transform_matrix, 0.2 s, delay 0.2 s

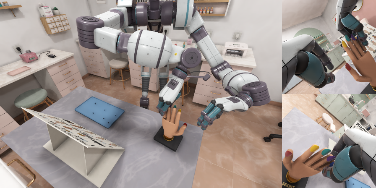R 689 77 198, -3 -19 -98, 83 -55 8, 1, tips 24 42 153, 24 73 155, 9 55 79. L 748 240 194, 36 -57 -74, -40 63 -67, 10, tips 22 -43 153, 30 -73 155, 6 -73 155. Base. Camera 1125 47 646, -77 -13 -62, -13 99 -6
right matrix: 0.556 0.831 -0.033 0.689 0.812 -0.551 -0.192 0.077 -0.177 0.080 -0.981 0.198; gripper: 0.001; thumb: 0.024 0.042 0.153; index: 0.024 0.073 0.155; middle: 0.009 0.055 0.079
left matrix: -0.846 -0.397 0.356 0.748 -0.533 0.628 -0.566 0.240 0.001 -0.669 -0.743 0.194; gripper: 0.010; thumb: 0.022 -0.043 0.153; index: 0.030 -0.073 0.155; middle: 0.006 -0.073 0.155
base: 0.000 0.000 0.000

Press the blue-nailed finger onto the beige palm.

right matrix: 0.535 0.845 -0.028 0.689 0.826 -0.529 -0.192 0.077 -0.177 0.080 -0.981 0.192; gripper: 0.000; thumb: 0.024 0.055 0.149; index: 0.026 0.060 0.150; middle: 0.009 0.056 0.079
left middle: 0.006 -0.074 0.155
